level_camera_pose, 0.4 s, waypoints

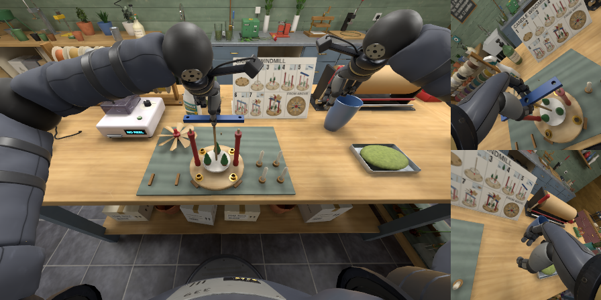R 333 263 437, 0 100 0, 45 0 89, 35, tips 15 22 124, 24 72 125, 6 72 125, -10 41 66, -21 39 59. L -32 267 361, 2 100 1, -2 1 -100, 19, tips 15 -29 124, 24 -63 126, 6 -63 125, -11 -42 56, -22 -42 51. Base. Head -3 49. Camera 523, 0 75 66, 100 0 0
R583566359500600500545500589035t500500500i500500500m500500500r500500500l500500500 L492567340502600501498501400019t500500500i500500500m500500500r500500500l500500500 B500500500 E500500

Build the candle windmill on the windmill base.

L492568340502600501498501400005t501486496i499508498m500507498 E499500
